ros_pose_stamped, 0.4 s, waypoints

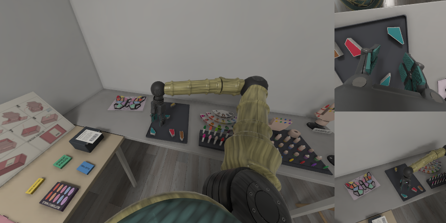R 584 -348 869, 0 7 -100, 97 24 1, 61. Base. Head -39 39. Camera 118 -54 1388, 61 -49 -62, -62 -78 0
pose: {position: {x: 0.5843, y: -0.3485, z: 0.8690}, orientation: {x: -0.616, y: -0.787, z: -0.026, w: 0.024}}
gripper: {position: 0.0611}
base: {forward: 0.0000, left: 0.0000, turn_left: 0.000}
head: {pan: -0.672, tilt: 0.674}

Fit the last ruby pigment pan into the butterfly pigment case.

pose: {position: {x: 0.5002, y: -0.3607, z: 0.8569}, orientation: {x: -0.717, y: -0.697, z: -0.006, w: 0.001}}
head: {pan: -0.671, tilt: 0.674}
